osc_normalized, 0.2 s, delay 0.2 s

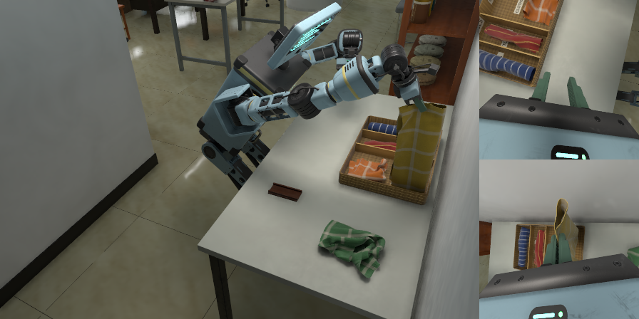R 734 -226 1170, 49 29 -82, 27 -95 -18, 2. L 404 166 1004, 18 -56 -81, -98 -10 -16, 35. Base. Camera 776 -1454 1825, -41 69 -60, 88 47 -7

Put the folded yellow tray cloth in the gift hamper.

[-0.007, -0.011, -0.011, -0.083, -0.009, 0.034, 0.90, 0.000, 0.000, 0.000, 0.000, 0.000, 0.000, 0.37, 0.000, 0.000, 0.000]
